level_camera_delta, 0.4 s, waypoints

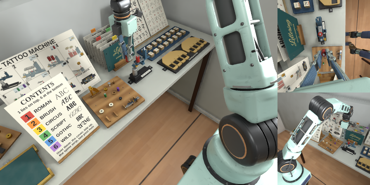R -80 491 644, 0 100 0, 81 0 -58, 18. Base. Camera 682, -4 76 65, 100 5 0

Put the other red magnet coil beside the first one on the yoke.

R556496566500512500482 B500500500
